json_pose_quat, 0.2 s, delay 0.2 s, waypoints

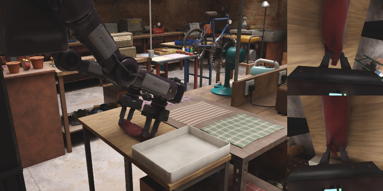R 430 -91 31, -42 0 -91, 91 -1 -42, 30. L 430 95 30, -41 0 -91, -91 1 41, 30. Base. Camera -176 -902 526, 56 77 -30, 80 -59 -3
{"right": {"position": [0.430, -0.091, 0.031], "rotation": [0.150, -0.693, -0.688, 0.152], "gripper": 0.030}, "left": {"position": [0.430, 0.095, 0.030], "rotation": [0.150, 0.689, -0.694, -0.147], "gripper": 0.030}, "base": [0.000, 0.000, 0.000]}

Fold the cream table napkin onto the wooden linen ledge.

{"right": {"position": [0.433, -0.090, 0.035], "rotation": [0.109, -0.701, -0.696, 0.113], "gripper": 0.036}, "left": {"position": [0.433, 0.094, 0.034], "rotation": [0.113, 0.695, -0.701, -0.111], "gripper": 0.036}}
